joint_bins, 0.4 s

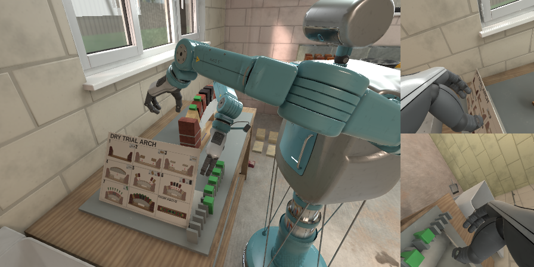R joints 96 16 -100 106 56 -55 29, 451 55 247, 26 -13 -96, 37 93 -3, 44, tips 15 17 125, 21 76 125, 4 76 125. L joints 120 24 -100 80 98 -53 56, 579 13 459, -7 -39 -92, -98 19 -1, 50, tips 15 -15 124, 21 -79 125, 4 -79 125. Torso joints 365. Base. Camera 500 610 709, -3 -86 -50, -100 5 -2

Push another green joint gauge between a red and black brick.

91 115 111 104 78 145 145 119 128 128 128 128 128 128 128 128 128 128 128 128 128 128 128 128 132 128 128 128 128 128 128 128 128 128 127 128 128 128
